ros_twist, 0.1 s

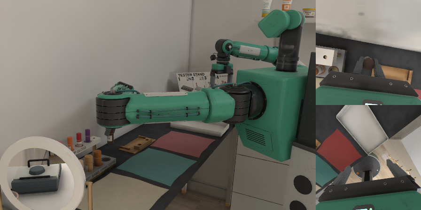R 486 -122 266, 0 0 -100, 0 -100 0, 110. L 572 468 97, 31 16 -94, 48 -88 0, 29. Base. Camera -581 1009 567, 79 -55 -26, -56 -83 3

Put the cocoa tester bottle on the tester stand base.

right_twist: {linear: {x: -0.003, y: -0.001, z: 0.001}, angular: {x: 0.00, y: 0.00, z: 0.00}}
right_gripper: {position: 0.110}
left_twist: {linear: {x: -0.208, y: -0.006, z: 0.021}, angular: {x: 0.00, y: 0.00, z: 0.00}}
left_gripper: {position: 0.000}
cmd_vel: {linear: {x: 0.000, y: 0.000}, angular: {z: 0.00}}
